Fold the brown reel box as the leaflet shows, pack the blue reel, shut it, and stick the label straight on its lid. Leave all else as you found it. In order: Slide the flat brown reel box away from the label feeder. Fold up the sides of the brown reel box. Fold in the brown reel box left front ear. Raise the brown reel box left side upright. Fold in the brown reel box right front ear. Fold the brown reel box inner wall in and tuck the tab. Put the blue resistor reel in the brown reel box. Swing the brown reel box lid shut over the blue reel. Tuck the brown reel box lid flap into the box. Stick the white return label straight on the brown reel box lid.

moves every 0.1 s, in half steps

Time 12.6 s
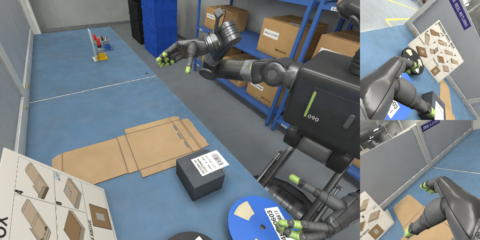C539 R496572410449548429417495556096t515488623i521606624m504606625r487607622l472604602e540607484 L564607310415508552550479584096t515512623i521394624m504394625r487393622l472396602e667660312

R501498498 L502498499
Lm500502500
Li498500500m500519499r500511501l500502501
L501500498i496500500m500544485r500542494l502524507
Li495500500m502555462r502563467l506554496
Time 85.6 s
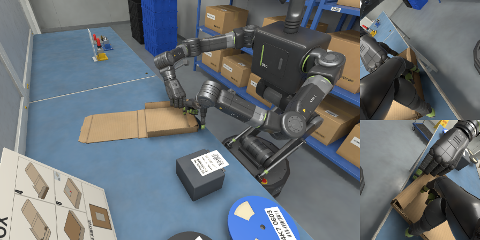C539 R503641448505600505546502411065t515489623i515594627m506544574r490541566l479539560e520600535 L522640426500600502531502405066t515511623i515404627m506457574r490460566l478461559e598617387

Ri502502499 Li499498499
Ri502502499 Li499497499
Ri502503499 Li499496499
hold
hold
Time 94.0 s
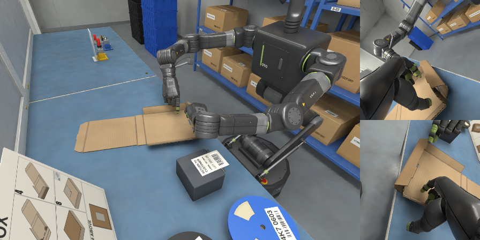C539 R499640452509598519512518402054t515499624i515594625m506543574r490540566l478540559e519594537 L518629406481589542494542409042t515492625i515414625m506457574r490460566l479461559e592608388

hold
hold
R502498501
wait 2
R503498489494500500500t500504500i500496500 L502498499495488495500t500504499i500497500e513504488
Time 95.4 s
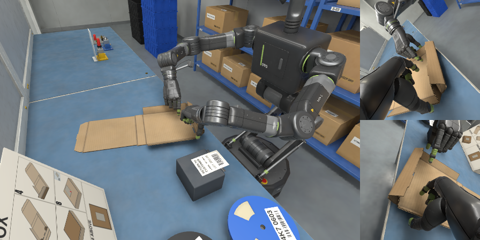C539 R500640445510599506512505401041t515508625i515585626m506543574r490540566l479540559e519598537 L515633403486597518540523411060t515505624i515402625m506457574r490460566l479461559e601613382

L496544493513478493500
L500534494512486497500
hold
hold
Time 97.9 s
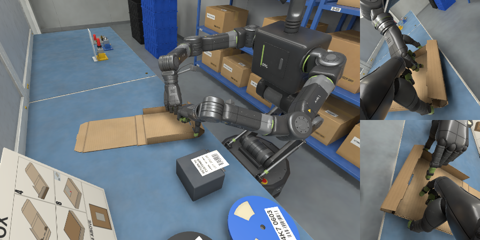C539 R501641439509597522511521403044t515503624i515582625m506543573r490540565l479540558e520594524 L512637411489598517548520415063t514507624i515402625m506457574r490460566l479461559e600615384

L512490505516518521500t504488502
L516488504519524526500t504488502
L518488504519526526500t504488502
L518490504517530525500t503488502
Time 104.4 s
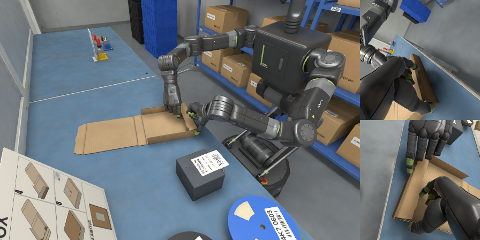C539 R500641440508597522511521403046t512500624i515580625m506543573r490540565l479540558e520594524 L519638414467593513513518402060t515504624i515401625m506457574r490460566l478461559e606621383

R497490513470496496500 L497496505496504501500t504491502i492503500
R496484516465498495500 Li495504500
R499484513464498495500t502507501i500502501m500500502r500500501l500500501 Li496505500
R503486510464496495500t503508501 Lt500494501i497504500
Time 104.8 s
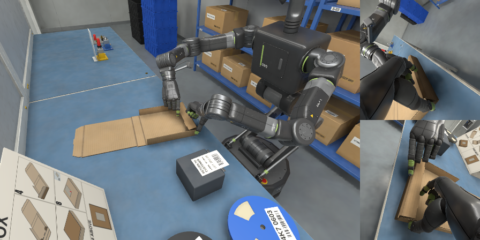C539 R499639442511599499513497401046t513502624i515584625m506543573r490540565l479540559e520600536 L518637415467594512510516402059t519502625i511400624m506457574r490460566l478461559e605621383

R504486509465492495500t503508501i500501500 Lt499494501i497506501
R506488509469486494500t503508501 Lt498494501i498506501
R508492506478478495500t504508500 Lt498494501
R511496501489470497500t504508500 Lt497494501i499506501
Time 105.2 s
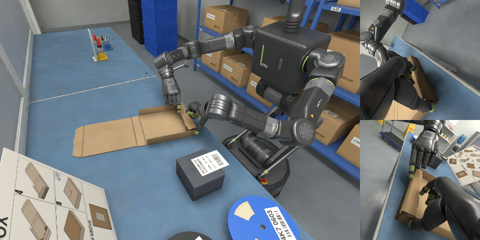C539 R500637443516597480522477405044t514505625i515585625m506543575r490540566l479540559e521606542 L518637415467594512511516402060t518504625i511401625m506457574r490460566l478461559e605621383

R514500496504470501500t504508500 Li500505501
R513504493522478505500t503509500 Lt497494500
R513510493533484506500t503510500 Li501505501
R513510493535484505500t503510500 Lt497494500
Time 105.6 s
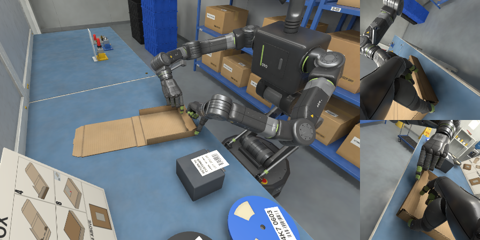C539 R501638443516598493538487408044t515506624i514586625m506543575r490540566l479540559e520602533 L518637415467594512511517402060t516505624i511402625m506457574r490460566l478461559e605621383

R511510495534480503500t503510500 Li502504501
R514510496532474502500t503511500 Lt497493501i502504501
R514508498529470499500t503511500i502499501 Li503504501
R517508502524468496500 Lt496493501
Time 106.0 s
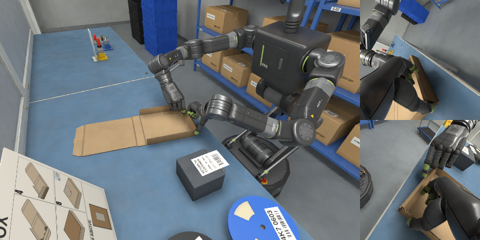C539 R502640443514598515552506415043t519507625i512586625m506543575r490540566l479540559e522596518 L518637415467593512511517402060t516505624i513403625m506457574r490460566l478461559e605621383

R518506504517472495500t498510499i503499501 Li503503501
R516506504512482497500t495510499i503498501
Rt493510499i504498501 Lt496494501
Rt491511499 Li499505501
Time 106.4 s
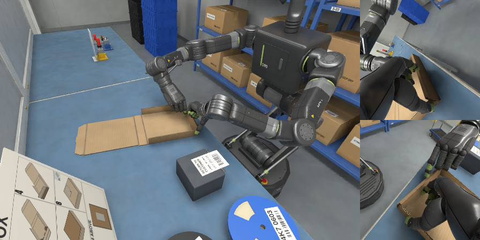C539 R503640443515596522560509420043t523507624i512587625m506543575r490540566l479540559e524594511 L519637415467593513511517402060t516504624i517401625m506457574r490460566l478461559e606621383

Rt490511499i504497500
Rt490511499i505497500 Lt495495500i498505501
Rt489511499i505496500
R511506503t488509499i507499501 Li497505501
R512506505506490500500t487508499 L496504507498498499500
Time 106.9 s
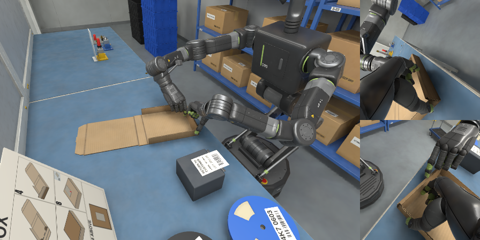C539 R503640443515596522559510420044t520507624i512587625m506543575r490540566l479540559e524594511 L519637415467593513510517402060t514504624i517401626m506457574r490460566l478461559e606621383

R512508507t487508499 L493504514496496499500i497505501
R514508507i508499502 Lt497495501i496505501
R514508507504490499500t491508500i509499502 L492506510
Rt492508500 Li496503500
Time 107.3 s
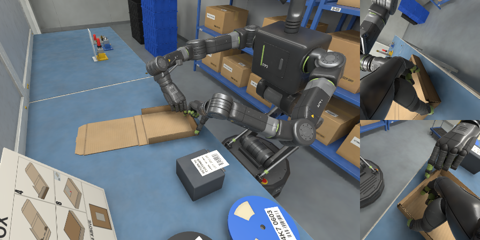C539 R503640443514596523560510420045t517505624i512587625m506543575r490540566l479540559e524594512 L519637416467594513511517402062t514507624i516404626m506457574r490460566l478461559e605621383

Ri510499501 Lt498492502i496504500
Li496503500
Rt493508500i511500501 Lt499491501i496501499
Ri512500501 Li495501499
R512506507503492497500t494508500 Lt499491501
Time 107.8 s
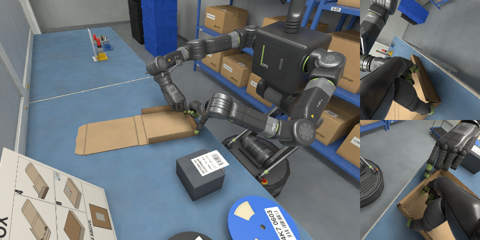C539 R503640443513596523560510420045t517505624i513588625m506543575r490540566l479540559e524594512 L519637416467594512511517402062t514507624i516402625m506457574r490460566l478461559e605621383

R510502508500494494500 Lt499490502i495501500
R510498506498496494500t494509500i510500501
Ri509501501 Lt498490502
Ri508504501 Li497505501
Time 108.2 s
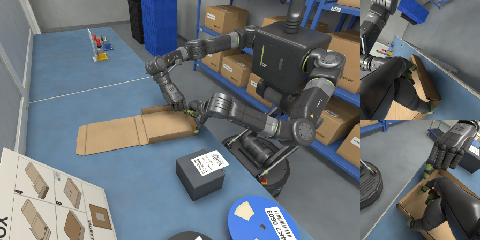C539 R502640444515597521558508419043t516505624i518584626m506543575r490540566l479540559e523594513 L518637416467594512511516402062t515505624i514399625m506457574r490460566l478461559e605621383

Rt496508500i508505500
hold
Rt496508500i507506500 Li498507501
Rt496507500i505507500
Rt497507500i505508500 Lt497491501i498506501
Ri506508499 Li498507501
Ri505509499 Li498508501
Ri505510499
Rt498506499
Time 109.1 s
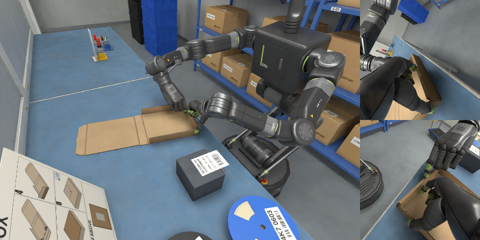C539 R502640444515596522559509420043t516506624i518586626m506543575r490540566l479540559e523594513 L518637416467594512511517402063t515506624i514400625m506457574r490460566l478461559e605621383

Ri504511499 Li499509501
Ri503511499
Rt498505500i503512499 Li499509502
Rt499505500i503512499 Li499510502
Ri502513499
Rt499504501 Lt496489501i499510502
Rt500504501
R512500499501496498500i502514499 Li499511502
Rt501503500
Ri503515499
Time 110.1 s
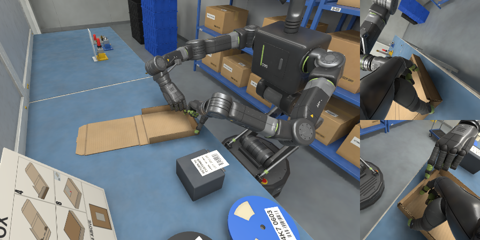C539 R503640444516596522560508420044t516506625i515587626m506543575r490540566l479540559e524594512 L518637416467594512511517402063t515506624i515400625m506457574r490460566l478461559e605621383

hold
Rt501502500 Lt496488502
Rt501502500i503515498 Li500512503
Ri502510498
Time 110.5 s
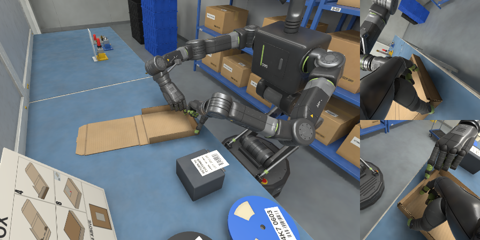C539 R503639444516596522560508420044t517506625i515587626m506543575r490540566l479540559e524594512 L518637416467594512511517402063t515506624i515400625m506457574r490460566l478461559e605621383

Rt499502500i501504499m500500499
Rt498501500i500503500m500500498r500500499l500500499
Ri501503500 Li499513501
hold
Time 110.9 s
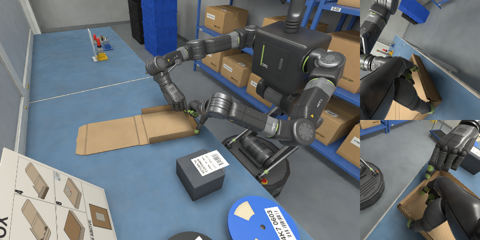C539 R503639444516596522560508420045t516504624i513585625m506543573r490540565l479540559e524594512 L518636416467593512511517402062t515506624i515401626m506457574r490460566l478461559e605621383

Li499511501
hold
hold
Li499512502
hold
Lt495487501
hold
hold
Li499513502
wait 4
Lt496487502
Li499514502
hold
hold
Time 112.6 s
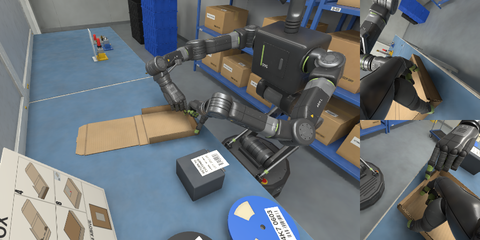C539 R503640444516596522560508421046t516503624i513585625m506543573r490540565l479539558e524594512 L518636416467594512511517402062t515506624i515401625m506457574r490460566l478461559e605621383

hold
hold
hold
hold
hold
Li499515502
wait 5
Lt496486501
hold
hold
R507498502499494498500
R507498504499492498500
R508496506499490496500 Li499515503
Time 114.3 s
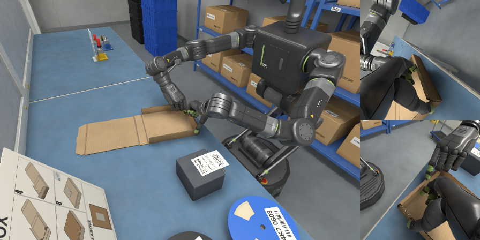C539 R503640444516596522561507421046t516503624i513585625m506543573r490540565l479539558e524594512 L518636416467593513511517402062t515506624i515401625m506457574r490460566l478461559e605621383

R508496508499488496500
hold
Lt497487502
hold
Li500515502
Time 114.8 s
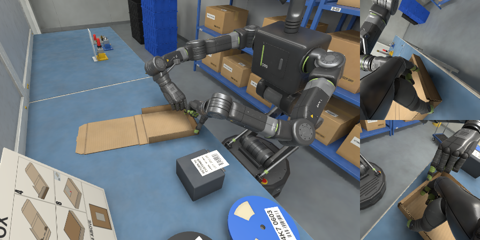C539 R503639444516596521564506424046t517504624i512586625m506543573r490540565l479539558e524594511 L518636416467593513511517402061t514505624i515402626m506457574r490460566l478461559e605621383

hold
R509498504 Lt500495501i500503501r500500499
R510498506499492498500 Lt501498500i500500501m500500499l500500499
R510496508499490498500t499502500 Li500501500
R512496507499490496500t498501500m500500501r500500501l500500501 Li499501500m500500498r500500499
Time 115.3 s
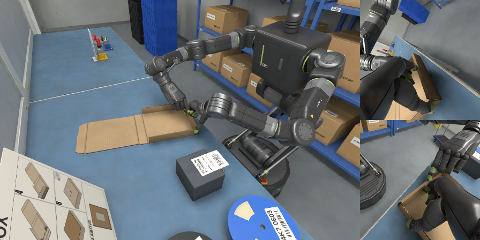C539 R503639445516597521566505425046t517504624i512586625m506543573r490540565l479539558e524594512 L518636416467593513511517402062t515505624i516400626m506457574r490460565l478461559e605621383

R512498505499490496500t498500500i503504500
Rt498499500m500500502
Ri503506500m500500501
Ri504507501
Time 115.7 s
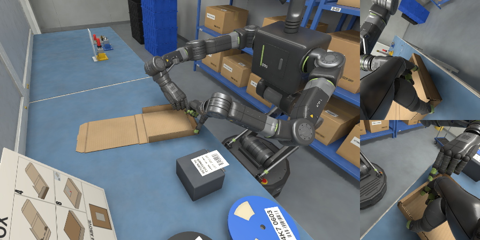C539 R504639445516597520567504426047t517502624i512585625m506543574r490540566l478539559e524594511 L518636416467593513511517402062t515505624i516400626m506457572r490460565l478461559e605621383

Rt497501500i504508501
Ri505509500
R505504503t497502500i506510500
R502510501i507511499
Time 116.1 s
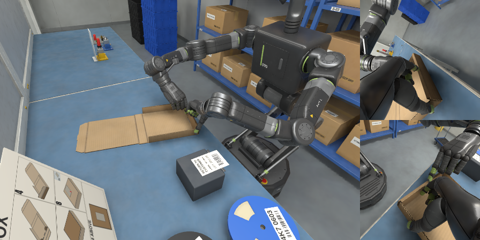C539 R503639445517597520567504426048t515502624i514587626m506543574r490540566l478539559e524594511 L518636416467593512511517402062t515506624i516400626m506457572r490460565l478461559e605621383

R502514501i507511499
R505516503i506511499
R507518502t498502500i505511499
R507518502
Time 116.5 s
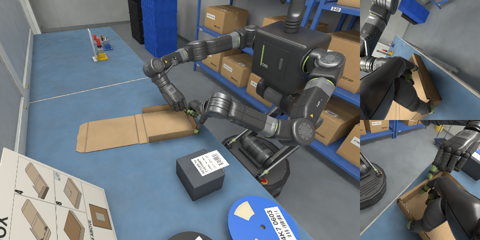C539 R502641445517597519567503426049t515502624i516589625m506543574r490540566l478539559e525594509 L518636416467593512511517402062t515506624i516400626m506457572r490460565l478461559e605621383

R509514502t498503500
R509510502i504510499
Ri504510499
Ri504510499
Rt499504500i504510499
hold
Ri503510499
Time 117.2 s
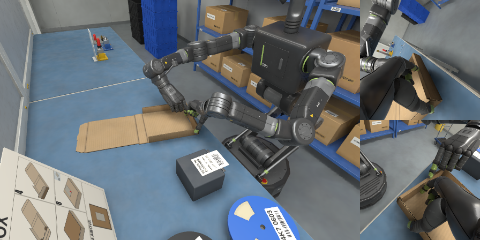C539 R502642445517597520568503426049t515502624i516590625m506543574r490540566l478539559e525595508 L518636416467593512511517402062t515506624i516400626m506457572r490460565l478461559e605621383

R511502503
R513496503i503510499
R515492502
R517492502502496499500
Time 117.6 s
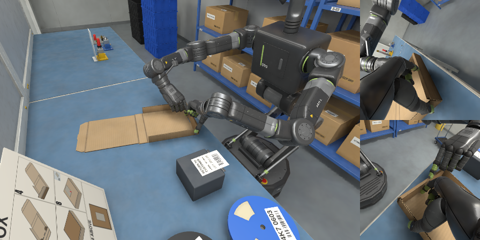C539 R503641445516597520567504426049t514503624i514591625m506543574r490540566l478539559e525595510 L518636416467593513511517402062t515505624i516399625m506457572r490460565l478461559e605621383

R517492502
R517494502t499504501
hold
Ri505509499
